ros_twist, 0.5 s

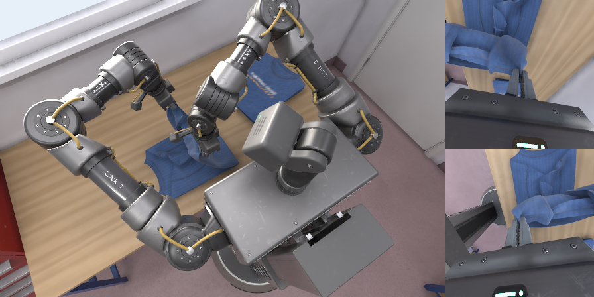R 307 96 261, -1 11 -99, 100 3 0, 4. L 525 102 258, 0 -23 -97, 100 3 0, 6. Base. Camera -16 205 1021, 36 -20 -91, -53 -85 -2

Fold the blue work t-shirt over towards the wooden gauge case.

right_twist: {linear: {x: 0.012, y: -0.046, z: -0.002}, angular: {x: -0.01, y: 0.00, z: -0.14}}
right_gripper: {position: 0.000}
left_twist: {linear: {x: 0.011, y: -0.079, z: -0.001}, angular: {x: 0.00, y: -0.01, z: -0.14}}
left_gripper: {position: 0.005}
cmd_vel: {linear: {x: 0.000, y: 0.000}, angular: {z: 0.169}}
